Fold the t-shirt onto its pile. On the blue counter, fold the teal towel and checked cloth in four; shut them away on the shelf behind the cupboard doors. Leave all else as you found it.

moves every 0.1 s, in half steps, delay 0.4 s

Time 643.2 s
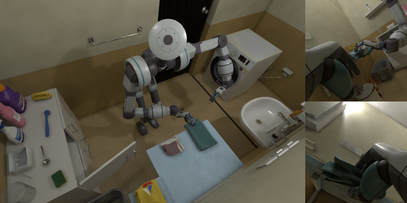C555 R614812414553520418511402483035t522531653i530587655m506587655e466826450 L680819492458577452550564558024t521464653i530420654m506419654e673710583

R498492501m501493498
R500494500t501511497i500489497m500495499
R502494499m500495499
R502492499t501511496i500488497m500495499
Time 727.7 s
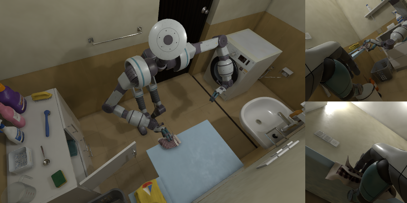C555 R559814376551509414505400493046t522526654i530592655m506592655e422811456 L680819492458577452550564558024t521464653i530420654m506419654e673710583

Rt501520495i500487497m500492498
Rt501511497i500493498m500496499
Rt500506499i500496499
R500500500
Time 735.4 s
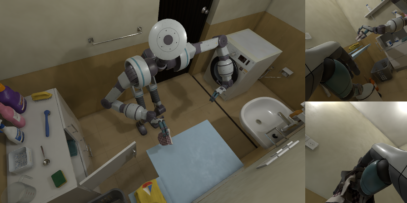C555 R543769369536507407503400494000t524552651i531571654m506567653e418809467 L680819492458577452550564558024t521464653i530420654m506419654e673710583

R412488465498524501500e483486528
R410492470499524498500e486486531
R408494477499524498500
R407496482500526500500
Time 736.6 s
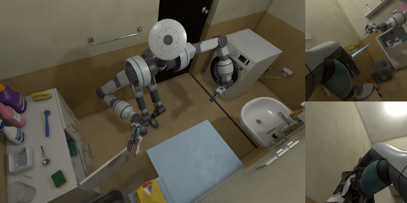C555 R486764353490506401500400494000t524552651i531571654m506567653e406797485 L680819492458577452550564558024t521464653i530420654m506419654e673710583

R408514499501528497500
R410524504503526497500
R412534512504526499500e513496536
R416540517504526499500e515498535
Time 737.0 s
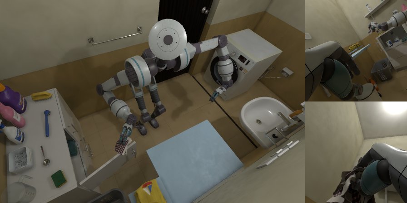C555 R466765351473506404499400494000t524552651i531571654m506567653e406795492 L680819492458577452550564558024t521464653i530420654m506419654e673710583

R417544519505526496500e520500535
R420546520505526496500
R420548522505526496500
R420548522505526496500
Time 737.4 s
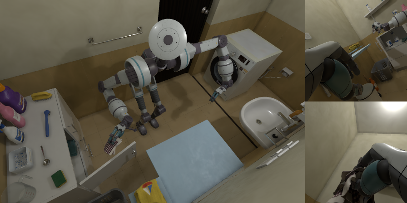C555 R447770352457509410496400492000t524552651i531571654m506567653e408794499 L680819492458577452550564558024t521464653i530420654m506419654e673710583

R420548520505524496500
R422550519505524496500
R427556517505524496500e515508507
R432564513507524495500e496502491
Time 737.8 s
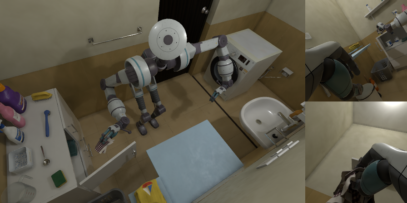C555 R430780357442513419492401490000t524552651i531571654m506567653e411793506 L680819492458577452550564558024t521464653i530420654m506419654e673710583

R443574507507520495500e488502479
R451582501508518493500e503512480
R463588497507516491500e521526481
R468590495507514491500
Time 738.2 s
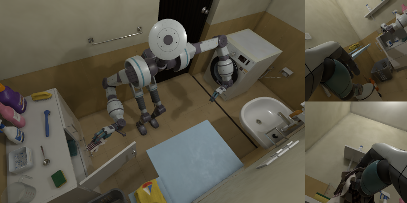C555 R413791361431517430488401489000t523552651i531571654m506567653e415794510 L680819492458577452550564558024t521464653i530420654m506419654e673710583

R468592495507514491500
R467590493507512491500
R467588491507512491500
R465588492507512491500
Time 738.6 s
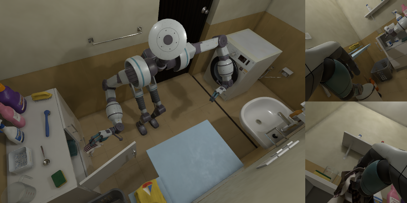C555 R403808361424523439481403486000t523552651i531571654m506567653e415796506 L680819492458577452551564558024t521464653i530420654m506419654e673710583

R462586489505512492500i498483493e517524466
R459584483505510492500
R455582477505508492500
R452580475506508493500
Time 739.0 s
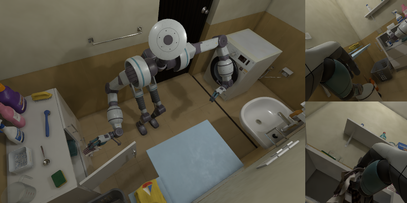C555 R396827360421530447474405484000t523552651i531570654m506567653e421803502 L680819492458577452551564558024t521464653i530420654m506419654e673710583

R453572473504508494500
R456564474504506494500
R464552479502504495500
R475538486502504495500
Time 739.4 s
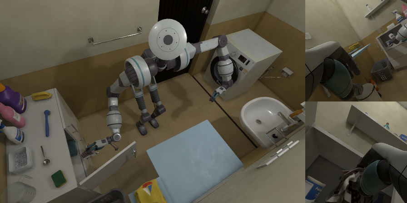C555 R387845357419536454468407482000t523552651i530571654m506567653e424808494 L680819492458577452551564558024t521464653i530420654m506419654e673710583

R486520492
hold
hold
hold
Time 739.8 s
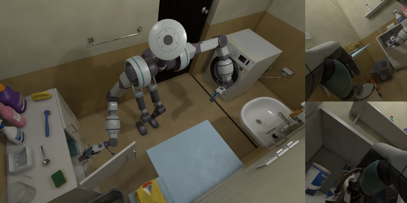C555 R379858352418539458465408482000t523552651i530571654m506567653e426811484 L680819492458577452551564558024t521464653i530420654m506419654e673710583

hold
hold
hold
hold
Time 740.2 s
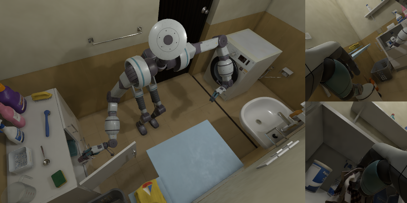C555 R378860352418541459464409482000t523552651i530571654m506567653e427812482 L680819492458577452550564558024t521464653i530420654m506419654e673710583

hold
hold
hold
hold
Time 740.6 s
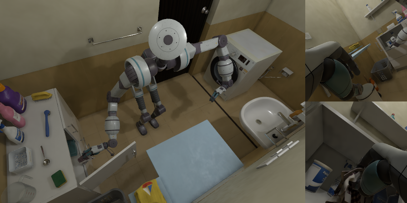C555 R378860352418541459464409482000t523552651i530571654m506567653e427812482 L680819492458577452550564558024t521464653i530420654m506419654e673710583

R489500493
R476500488
R462500478
R452504475
R444502470
R440502467
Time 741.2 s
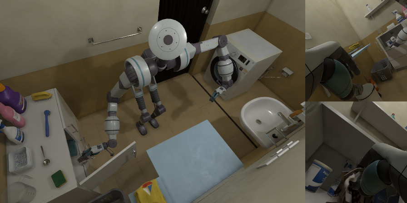C555 R377860351418541459464409482000t523552651i530571654m506567653e426812482 L680819492458577452550564558024t521464653i530420654m506419654e673710583

R438502466
R439502468
R439502468
R438500466
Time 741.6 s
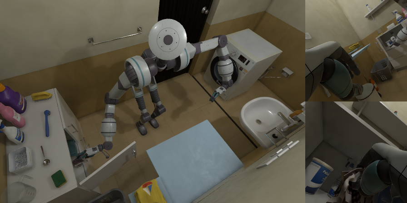C555 R366860345418540459464409482000t523552651i530571654m506567653e423811476 L680819492458577452550564558024t521464653i530420654m506419654e673710583

R438500466
R439504468
R439506468
R439506468
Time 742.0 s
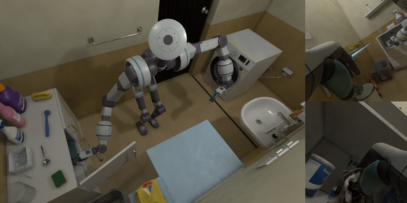C555 R354861338418541459464409482000t523552651i530571654m506567653e419809467 L680819492458577452550564558024t521464653i530420654m506419654e673710583

R443506468
R448504470
R457504478
R470504483
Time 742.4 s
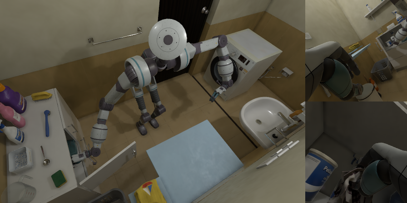C555 R341862332418541459464409482000t523552651i530571654m506567653e415807457 L680819492458577452550564558024t521464653i530420654m506419654e673710583

R487504494
R501506504
R509510514
R514512514
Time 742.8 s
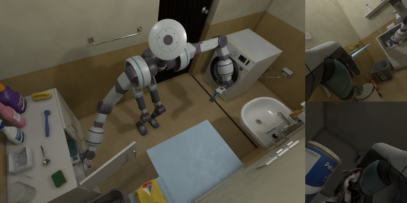C555 R331863326418541459463409482000t523552651i530571654m506567653e413804446 L680819492458577452550564558024t521464653i530420654m506419654e673710583

R517514517501498502500
R517514517
R518514519500500500500
R517512517
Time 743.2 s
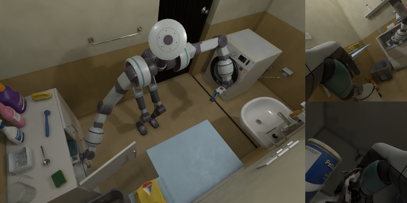C555 R331865327419541459463409482000t523552651i530571654m506567653e413804444 L680819492458577452550564558024t521464653i530420654m506419654e673710583

R521512516
R523512510
R526510505
R527508503
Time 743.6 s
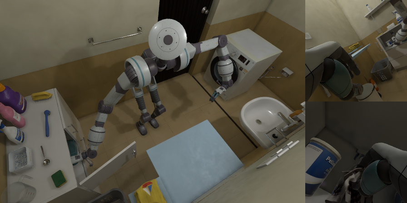C555 R335868330419541458464409482000t523552651i530571654m506567653e414805448 L680819492458577452550564558024t521464653i530420654m506419654e673710583

R529508502
R529508502
R528508500
R528508500
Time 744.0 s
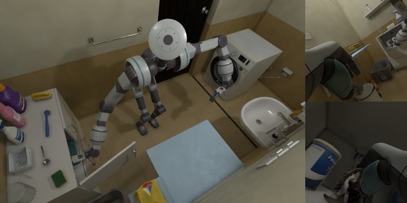C555 R339870332419541459464409482000t523552651i530571654m506567653e416807450 L680819492458577452550564558024t521464653i530420654m506419654e673710583

R528508500
R529508502
R526506501
R524506502
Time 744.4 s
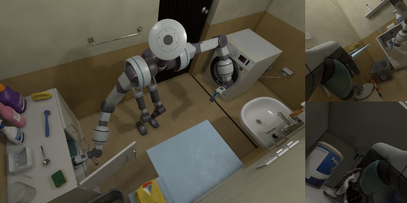C555 R345871333419541459464409482000t523552651i530571654m506567653e419809452 L680819492458577452550564558024t521464653i530420654m506419654e673710583

R519504499
R513506501
R506502500
hold
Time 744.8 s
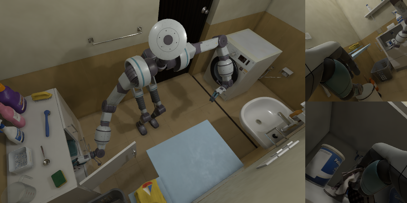C555 R351873333419541459464409481000t523552651i530571654m506567653e421810453 L680819492458577452550564558024t521464653i530420654m506419654e673710583

hold
hold
hold
hold
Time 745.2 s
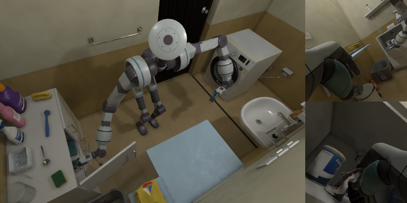C555 R353873333419541459464409481000t523552651i530571654m506567653e422811453 L680819492458577452550564558024t521464653i530420654m506419654e673710583

hold
R496502501
R492506501501500497500
R487508501502500495500
R485508499502500495500
R481508501504500494500
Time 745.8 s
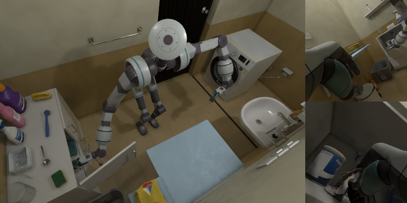C555 R353873333419541459464409481000t523552651i530571654m506567653e422811453 L680819492458577452550564558024t521464653i530420654m506419654e673710583

R479510501503500492500
R479510501503500492500
R481510501503500492500
R485508499503500492500
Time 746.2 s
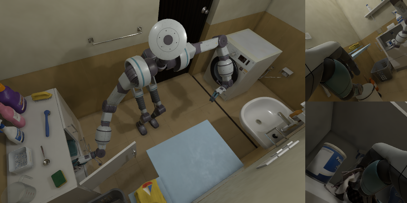C555 R351875333420543459461410480000t523552651i530571654m506567653e422811453 L680819492458577452550564558024t521464653i530420654m506419654e673710583

R485508501503500492500
R488508502503500492500
R486508503503500492500
R487508501504500494500
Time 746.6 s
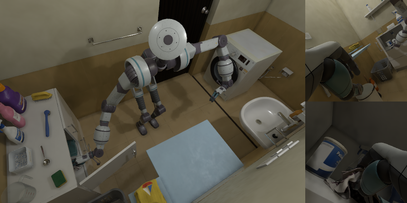C555 R347877333422548460457412478000t523552651i530570654m506567653e420810453 L680819492458577452550564558024t521464653i530420654m506419654e673710583

R487506501504500494500
R492506501504500494500
R494504500502500495500
hold
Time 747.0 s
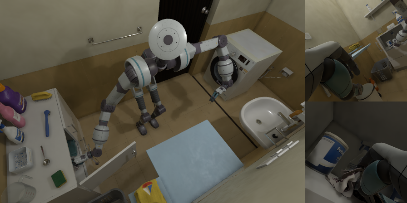C555 R344879334425553461452415476000t523552651i530570654m506567653e419809454 L680819492458577452550564558024t521464653i530420654m506419654e673710583

R498500501
hold
hold
hold
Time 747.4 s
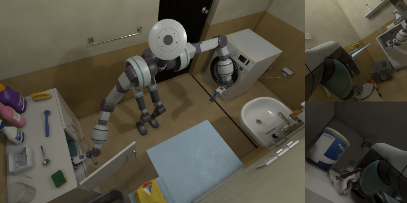C555 R342880334427557463449418474000t523552651i530570654m506567653e418808454 L680819492458577452550564558024t521464653i530420654m506419654e673710583

R499496496t501518493i499485494m500497498
R496492495t500502498i499498498m500507501
R496490495t499480502i500516500m500522502
R496492500t499470502i500521500m500527502
R496494500t499469502i500522501
R496494500t499482500i500514500m500511500
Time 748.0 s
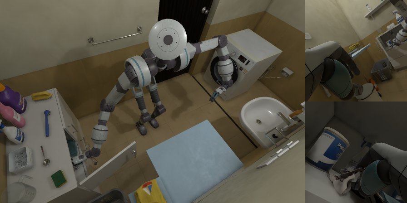C555 R342880334427557463449418474000t523552651i530571654m506567652e418808454 L680819492458577452550564558024t521464653i530420654m506419654e673710583

R498496501t499489501i500506500
R498498501t500491501
R496498501t500491501
R496498501
